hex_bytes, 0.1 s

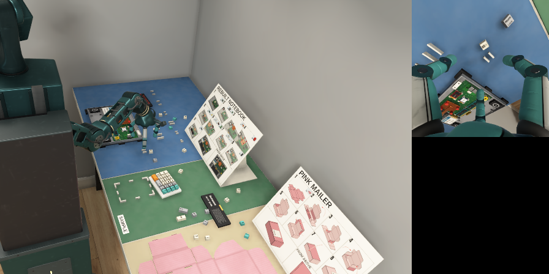R -140 1079 1342, 0 100 -1, -79 -1 -62, 97, tips 0 -58 153, 49 28 153, -49 28 153. Base. Camera 1139, 8 61 79, 99 -14 0

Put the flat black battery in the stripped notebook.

83B7B88037FA8007D88F68008C67F37177727CD8EA7837CD800800800
